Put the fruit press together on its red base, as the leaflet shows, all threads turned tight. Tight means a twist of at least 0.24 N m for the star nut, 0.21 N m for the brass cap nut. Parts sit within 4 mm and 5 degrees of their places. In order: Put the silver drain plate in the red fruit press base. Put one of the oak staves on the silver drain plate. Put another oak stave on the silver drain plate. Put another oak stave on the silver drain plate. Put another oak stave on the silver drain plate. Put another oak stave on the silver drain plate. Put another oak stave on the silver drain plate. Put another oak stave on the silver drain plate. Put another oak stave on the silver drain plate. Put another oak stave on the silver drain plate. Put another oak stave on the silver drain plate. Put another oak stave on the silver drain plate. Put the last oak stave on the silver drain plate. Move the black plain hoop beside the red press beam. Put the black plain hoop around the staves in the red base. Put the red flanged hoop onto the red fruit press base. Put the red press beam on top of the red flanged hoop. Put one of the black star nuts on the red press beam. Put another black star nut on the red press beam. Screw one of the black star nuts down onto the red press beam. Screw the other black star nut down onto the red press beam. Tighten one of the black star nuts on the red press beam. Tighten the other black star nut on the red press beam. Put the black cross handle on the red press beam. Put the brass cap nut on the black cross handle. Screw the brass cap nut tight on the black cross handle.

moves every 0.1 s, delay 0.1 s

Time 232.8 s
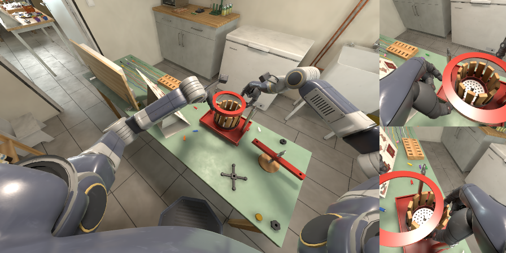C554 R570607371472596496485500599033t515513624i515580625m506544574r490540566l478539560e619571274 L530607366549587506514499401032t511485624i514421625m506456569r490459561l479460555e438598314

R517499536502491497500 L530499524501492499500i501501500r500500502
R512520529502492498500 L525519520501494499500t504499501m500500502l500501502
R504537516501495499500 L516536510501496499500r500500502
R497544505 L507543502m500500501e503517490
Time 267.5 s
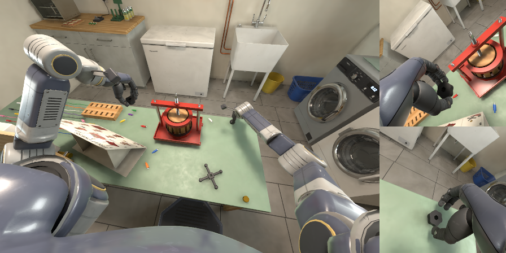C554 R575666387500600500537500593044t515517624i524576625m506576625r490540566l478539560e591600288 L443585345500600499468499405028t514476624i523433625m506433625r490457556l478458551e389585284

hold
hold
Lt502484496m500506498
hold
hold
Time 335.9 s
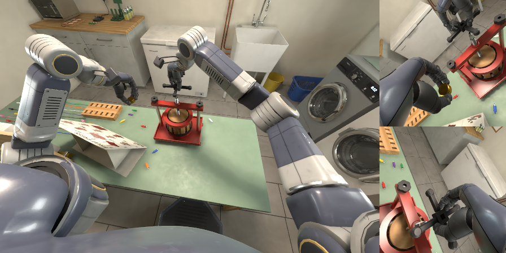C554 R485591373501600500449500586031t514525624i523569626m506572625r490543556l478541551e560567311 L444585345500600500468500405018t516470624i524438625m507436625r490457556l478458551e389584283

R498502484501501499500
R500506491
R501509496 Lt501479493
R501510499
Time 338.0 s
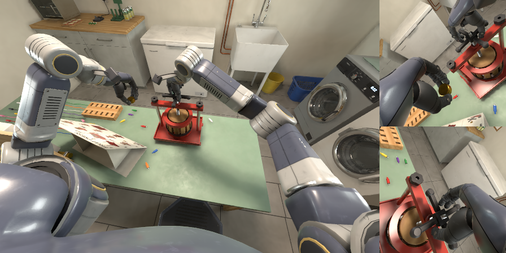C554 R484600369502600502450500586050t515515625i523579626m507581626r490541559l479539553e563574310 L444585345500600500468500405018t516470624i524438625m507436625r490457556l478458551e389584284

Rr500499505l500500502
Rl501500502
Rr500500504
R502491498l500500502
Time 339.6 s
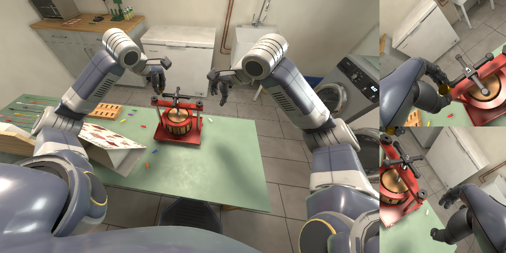C554 R532585348501600502470499595051t515514625i523580626m507580626r490540566l478539560e598576296 L471589367500600500480500402018t516470624i524438625m507436625r490457556l478458551e403577307

R553499476499507500500 L528503519501496500500
R553499476499507500500 L516501511
R553498476499508500500e525510463 L506500504
R552498476499507500500e528502457
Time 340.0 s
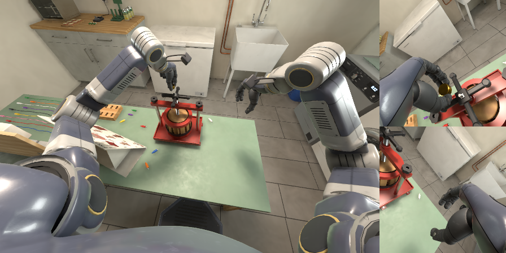C554 R555585338501600501481499598051t515514625i523580626m507580626r490540566l478539560e610582281 L481590374500600500485500401018t516470624i524438625m507436625r490457556l478458551e413574315

R551498476499507500500e527498454
R551498477499507500500e520502456
R550498478500507500500e512508460
R543499480500506500500e509505464
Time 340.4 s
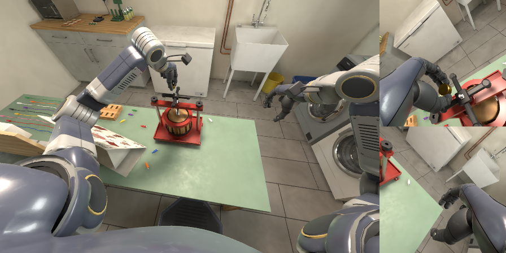C554 R578584328500600500492500600051t515514625i523580626m507580626r490540566l478539560e621584262 L481590375500600500485500401018t516470624i524438625m507436625r490457556l478458551e414574316

R532499485499505500500e509498470
R519499491e507493480
R507499496e503496492
Re501499499
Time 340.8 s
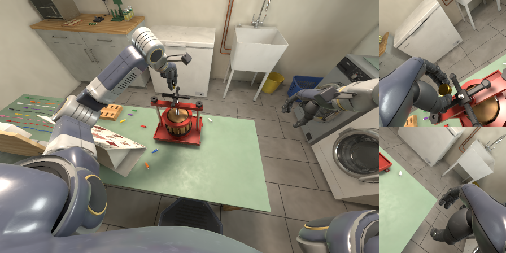C554 R591584323500600500497500600051t515514625i523580626m507580626r490540566l478539560e625584249 L481590375500600500485500401018t516470624i524438625m507436625r490457556l478458551e414574316

hold
hold
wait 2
L498499499
R498499499
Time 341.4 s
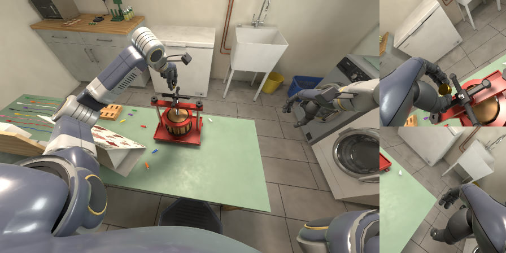C554 R591584323500600499497501600051t515514625i523580626m507580626r490540566l478539560e625583248 L481590375500600500485500401018t516470624i524438625m507436625r490457556l478458551e414574316

hold
hold
hold
L503500492500500499500
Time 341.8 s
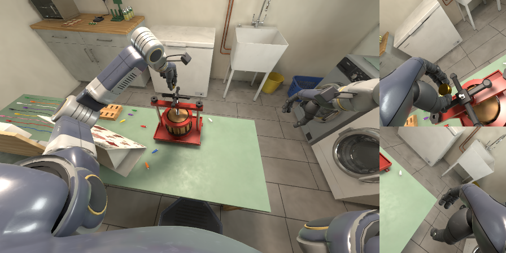C554 R590584323500600499497501600051t515514625i523580626m507580626r490540566l478539560e625583248 L480590375500600500485500401018t516470624i524438625m507436625r490457556l478458551e414574316

L507500486e500500500
L509499485e501499501
L508500488501500499500e502500501
L504503492
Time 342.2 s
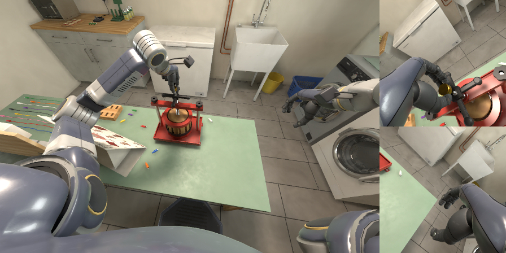C554 R590584323500600499497501600051t515514625i523580626m507580626r490540566l478539560e625583248 L484590370501600501485501401018t516470624i524438625m507436625r490457556l478458551e414574316

L500506497
L499507499
L499506499
L500505499
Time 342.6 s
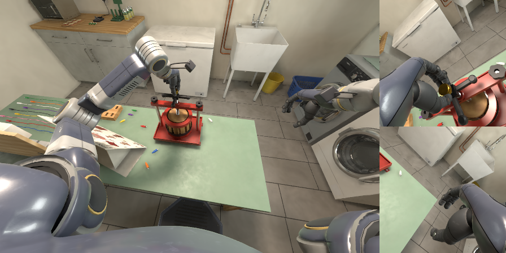C554 R590584323500600499497501600051t515514625i523580626m507580626r490540566l478539560e625583248 L484593369502600501485501401018t516470624i524438625m507436625r490457556l478458551e413576315

L500505498500502500500
L499502498500513500500
L498501498500527500500
L498501498500537500500
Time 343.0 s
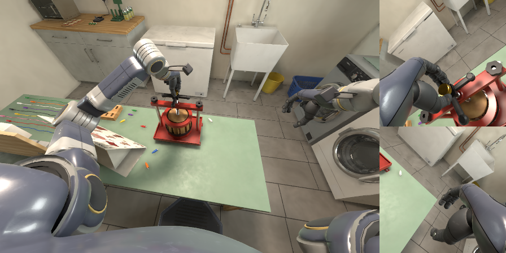C554 R590584323500600499497501600051t515514625i523580626m507580626r490540566l478539560e625583248 L484595369502600501471501404018t516470624i524438625m507436625r490457556l478458551e412578314

L498501498500544500500
L498501498499548500500e497503497
L497501499500550499500
L497501499500551499500
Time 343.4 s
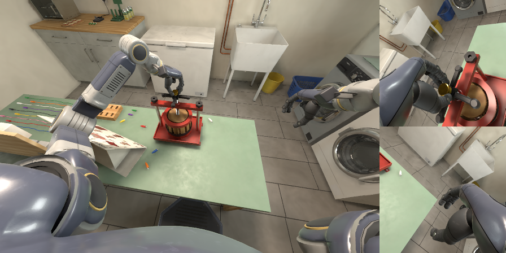C554 R590584323500600499497501600051t515514625i523580626m507580626r490540566l478539560e625583248 L484595369501600499418501442018t516470624i524438625m507436625r490457556l478458551e409580311

L497501499500550500500
L498501500500542500500
L498501499500531499500e519487514
L498501499500518499500
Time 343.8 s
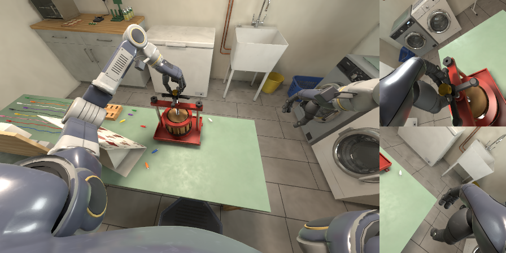C554 R590584323500600499497501600051t515514625i523580626m507580626r490540566l478539560e625583249 L484595369502600499400502505018t516470624i524438625m507436625r490457556l478458551e417577317

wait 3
Lt500489497i499506498m500505498
Lt501500500i500501500m500501500
Lt500501500i500499500m500499500
L498501499t500503500i500497500m500497500
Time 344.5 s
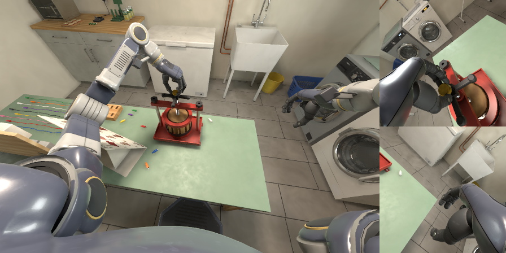C554 R590584323500600499497501600051t515514625i523580626m507580626r490540566l478539560e625583248 L484595369502600498401502515020t516471624i524437626m507435625r490457556l478458551e420575319

Lt500503500i500496500m500496500
Lt500508500i500490500m500492500r500501502l500501501
Lt499515500i499483500m500485500r500503503l500502505
Lt499518500i499481499m500483500r500502506l500501504
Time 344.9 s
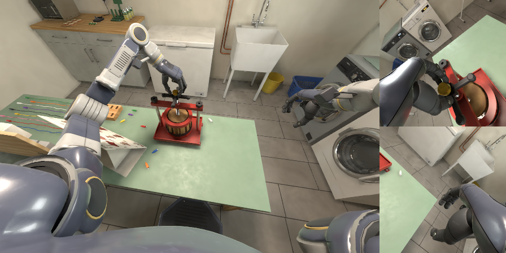C554 R590584323500600499497501600051t515514625i523580626m507580626r490540566l478539560e625583248 L484595369502600498401502515034t516477624i524429626m507428625r490458557l478459551e420575319

Lt499514500r500501504l501502504
Li500494500l501501504
Lr500500502l501501504
Lr500500502
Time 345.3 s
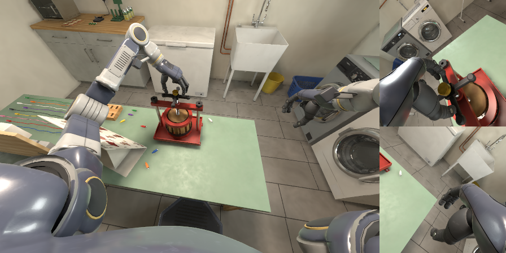C554 R590584323500600499497501600051t515514625i523580626m507580626r490540566l478539560e625583248 L484595369502600498401502515066t515493624i524412625m507413625r490460562l479461557e420575319

Lr500500502
Lr500500502
Lr500500502
Lr500500502
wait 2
L501499499
L503499498
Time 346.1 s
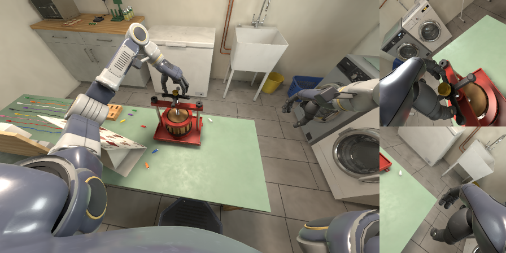C554 R590584323500600499497501600051t515514625i523580626m507580626r490540566l478539560e625583248 L484595369502600498401502515066t515494624i524412626m507413625r490460566l479461559e420575319

L505499498501500501500
L507499498
L508498497
L509498497501500501500
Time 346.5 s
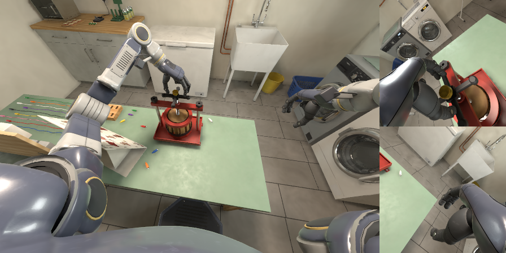C554 R590584323500600499497501600051t515514625i523580626m507580626r490540566l478539560e625583248 L486595369501600499401501515066t515494624i524412626m507413625r490460566l479461559e421575319

L511499500
L515499505
L517499506
L518499501t499496501
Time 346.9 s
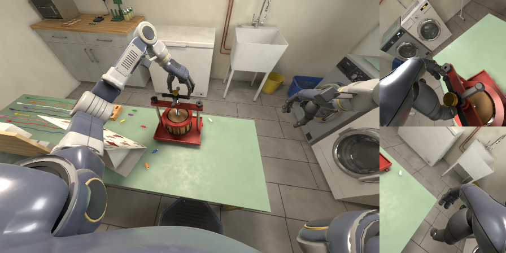C554 R590584323500600499497501600051t515514625i523580626m507580626r490540566l478539560e625583248 L491595370500600500401500515070t516498624i524412626m507413625r490460566l479461559e425574321

L516499494t500493501
L512499487t503490501e499502499
L506499482t507488501
L497499481t513489502
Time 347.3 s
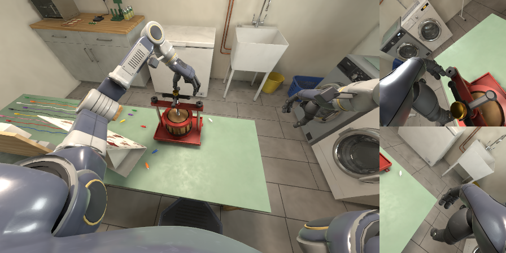C554 R590584323500600499497501600051t515514625i523580626m507580626r490540566l478539560e625583248 L497595369500600500401500515072t505499623i524412626m507413625r490460566l479461559e427573321

L488500485t516495501
L482500492t517502501
L481501503t509507500
L486502511t503509500
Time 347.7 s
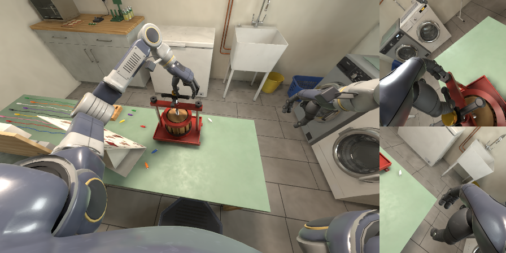C554 R590584323500600500497500600051t515514625i523580626m507580626r490540566l478539560e624583249 L494594364500600500401500516056t520484624i524412626m507413625r490460566l479461559e422576320

L495501515t499508500
L505499514t496507500
R501500499 L512499509t492503500
L516499502t490498501
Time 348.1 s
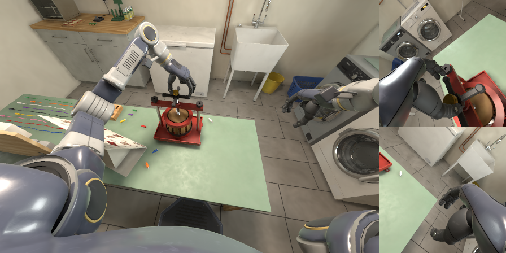C554 R590584323500600499497501600051t515514625i523580626m507580626r490540566l478539560e625583249 L492595370500600499401500515070t527498624i524412626m507413625r490460566l479461559e425574321

L516498495t489492501
L515498488t491487501
L510498483t497483501e495504497
L503498480t506482501e490504495
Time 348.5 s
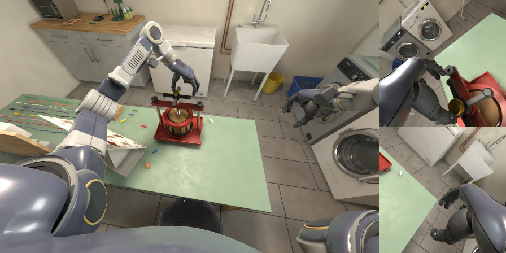C554 R591584323501600499497501600051t515514625i523580626m507580626r490540566l478539560e626583248 L496595369500600500401500515078t508505623i524412626m507413625r490460566l479461559e428574321

L494499482t514483502
L487499488t520487502
L483501497t521498502
L484502508t516509502
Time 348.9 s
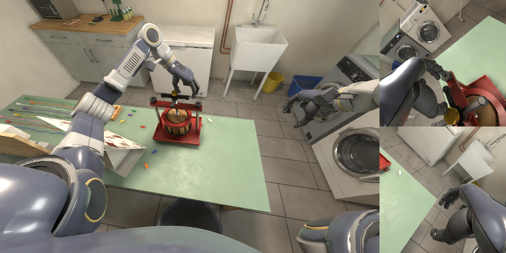C554 R590585323500600499497501600051t515514625i523580626m507580626r490540566l478539560e624583248 L494594365500600500401500517050t507478622i524412626m507413625r490460566l479461559e422575320

L490503515t509515502
L499503517t501519502
L506504514t497523501
L510504508t490524501
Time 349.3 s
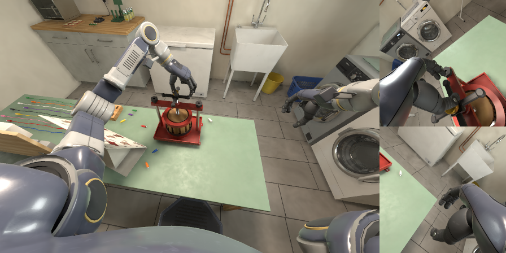C554 R590584324500600500497500600051t515514625i523580626m507580626r490540566l478539560e625584250 L493594369500600499401500515050t534478623i524412626m507413625r490460566l479461559e425574322

L509503501t484523501
L505503494t480518500
L500503490t478513500
L493503489t478508499
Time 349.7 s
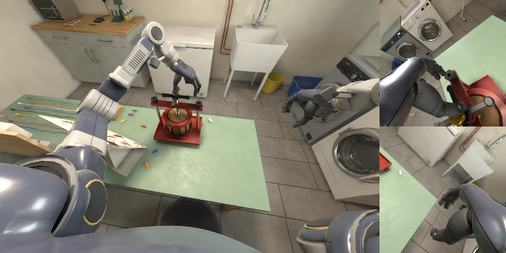C554 R590585324500600499497501600051t515514625i523580626m507580626r490540566l478539560e624583249 L497594368500600499401500514070t534498623i524412626m507413625r490460566l479461559e427574323

L487502492t478505499e487504494
L483501498t480503498
L481501501t480501498
L481500500t483498498
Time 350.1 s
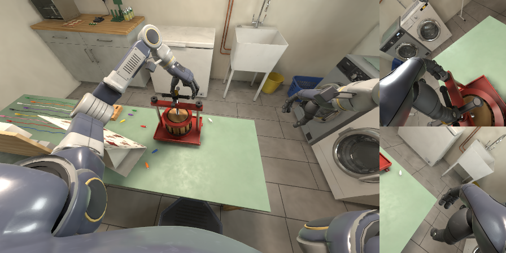C554 R590584324500600499497501600051t515514625i523580626m507580626r490540566l478539560e625583249 L494595365500600500401500514074t518502623i524412626m507413625r490460566l479461559e422576320

L487499498t490495499
L494499497t508493502
Lt513494503
hold
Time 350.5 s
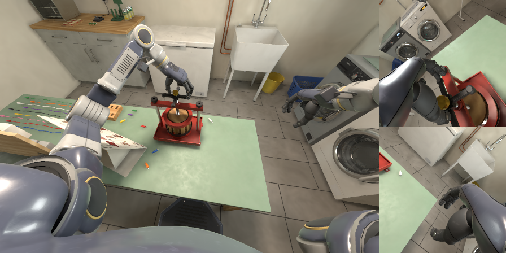C554 R590584323500600499497501600051t515514625i523580626m507580626r490540566l478539560e625583248 L489595364500600500401500515070t503498622i524412626m507413625r490460566l479461559e420577318

Lt506498501
L501500502t502499500
L506500509
L509499513
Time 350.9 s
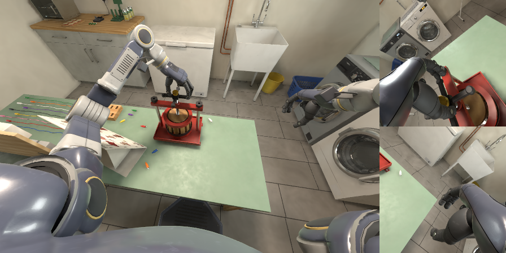C554 R590584323500600499497501600051t515514625i523580626m507580626r490540566l478539560e625583248 L489595365500600500401500515066t515494625i524412626m507413625r490460566l479461559e420577318

L509499513
L510499510t498496500
L514499505t497493500
L516499497t497491500
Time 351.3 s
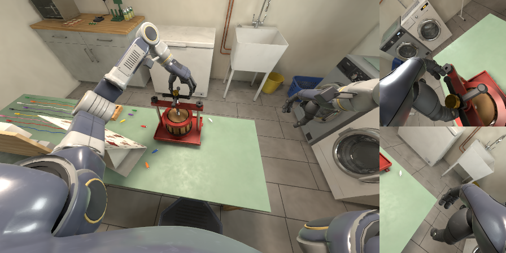C554 R590584323500600499497501600051t515514625i523580626m507580626r490540566l478539560e625583249 L492595370500600499401500515073t517501624i524412626m507413625r490460566l479461559e426574321

L515498489t500489501
L509498483t505489501e496503498
L500499480t510490501e489504495
L490500484t512496501
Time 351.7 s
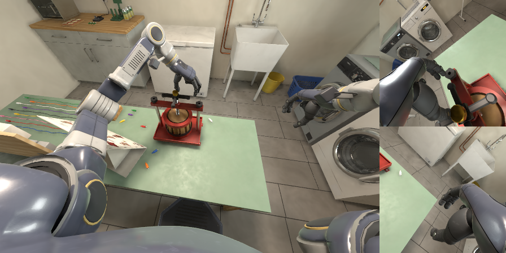C554 R590584323500600499497501600051t515514625i523580626m507580626r490540566l478539560e625583247 L497595368500600500401500516064t505491624i524412626m507413625r490460566l479461559e427574321

L483500492t510504501
L482501502t505506501
L485502510t501509500
L492501514t496510500
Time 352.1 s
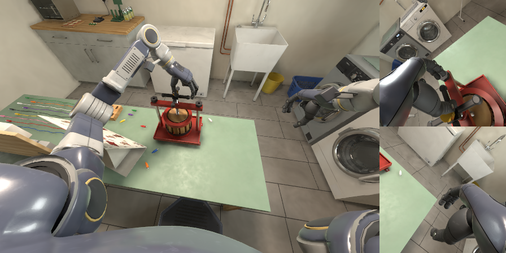C554 R590584323500600500497500600051t515514625i523580626m507580626r490540566l478539560e625583249 L493595365500600500401500515057t522485625i524412626m507413625r490460566l479461559e422576320

L500500514t493509500
L508500512t492505500
L514499506t491499500
L516499497t490493500
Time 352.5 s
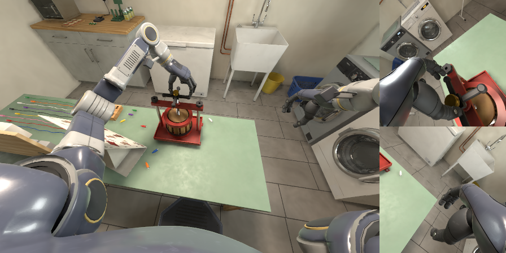C554 R590584323500600499497501600051t515514625i523580626m507580626r490540566l478539560e625583249 L493595370500600499401500515074t523502624i524412626m507413625r490460566l479461559e426574322

L515499489t491489500
L510498483t498487500
L501498480t506489501
L492499483t511492501
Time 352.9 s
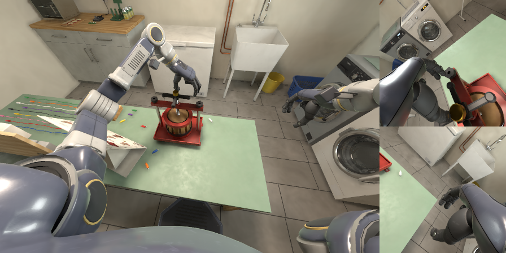C554 R590584323500600499497501600051t515514625i523580626m507580626r490540566l478539560e625583247 L497595368500600500401500516069t502497622i524412626m507413625r490460566l479461559e427574321

L484501490t513499502
L481501500t513505502
L482502509t510511501e495496499
L488503515t504516501
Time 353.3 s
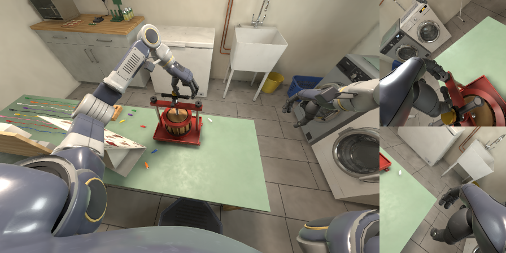C554 R590584323500600500497500600051t515514625i523580626m507580626r490540566l478539560e624583249 L494595365500600500401500516051t516479624i524412626m507413625r490460566l479461559e423576320

L496503517t496519500
L505502514t490517500
L513501508t487509500
L515499499t487500500
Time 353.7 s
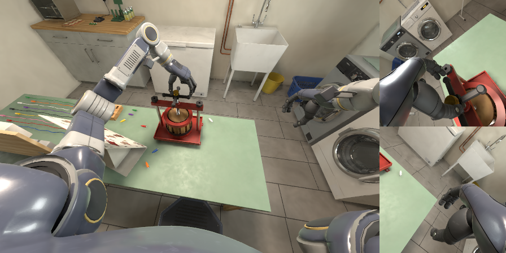C554 R590584324500600499497501600051t515514625i523580626m507580626r490540566l478539560e625583249 L493595370500600499401500515073t527501623i524412626m507413625r490460566l479461559e426574322

L515498490t489494500
L511499483t493489500
L504499480t501487501
L495498482t510488502
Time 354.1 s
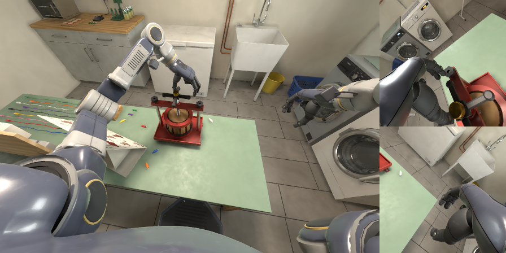C554 R590584323500600499497501600051t515514625i523580626m507580626r490540566l478539560e625583248 L497595368500600500401500515076t502503622i524412626m507413625r490460566l479461559e427574321

L487499487t515491502
L483500495t519496503
L482502503t520505503e494497498
L486502509t520513503
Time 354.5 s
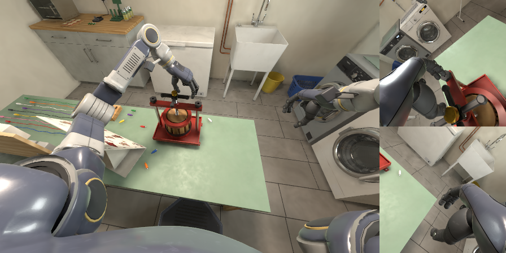C554 R590584323500600499497501600051t515514625i523580626m507580626r490540566l478539560e624583248 L494595365500600501401500517051t499478621i524412626m507413625r490460566l479461559e422576320

L493502512t520521503
L499503509t521528502
L504503504t519531501
L506503497t515533499
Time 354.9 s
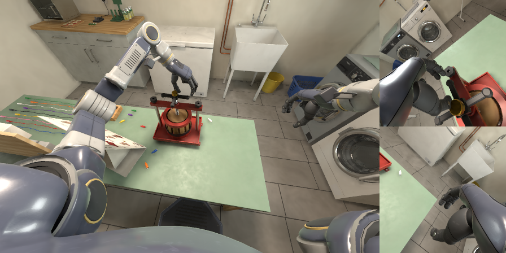C554 R590585323500600499497501600051t515514625i523580626m507580626r490540566l478539560e624583248 L494595370501600500401501516047t516475623i524412626m507413625r490460566l479461559e425573322

L504503490t512531498
L498503485t510529496
L490502484t508526496
L487502485t500522496
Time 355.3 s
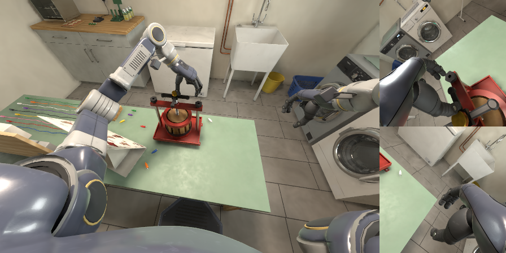C554 R590585323500600499497501600051t515514625i523580626m507580626r490540566l478539560e624583248 L498595367500600500401500516066t529494625i524412626m507413625r490460566l479461559e426574322

L492501484t491498501
L497500487t488484503
Lt488482503
L501499497t492488501
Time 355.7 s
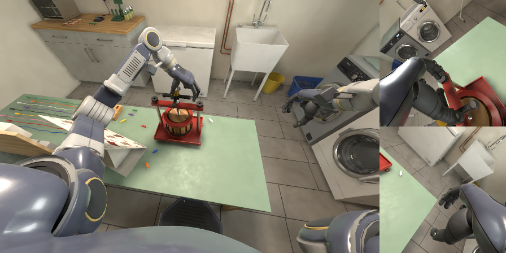C554 R590584323500600499497501600051t515514625i523580626m507580626r490540566l478539560e625583248 L496596361500600500401500515078t523506623i524412626m507413625r490460566l479461559e423578319

hold
hold
L496491501500494500500t500493500i500507500m499508500e495493500
L493484503500486500500t500489500i500511500m499512500
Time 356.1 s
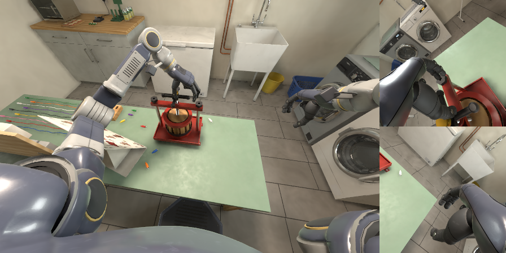C554 R590584323500600499497501600051t515514625i523580626m507580626r490540566l478539560e625583248 L496596361500600500401500515066t515494624i524412626m507413625r490460566l479461559e422578319

L489488506500475500500t500489500i500511500m500512500
L486495508500466500500t500491500i500505500m500505500
L484499509500462500500t500497500i500504500m500503500e478503487
L484500509500461500500t500497500e481499489
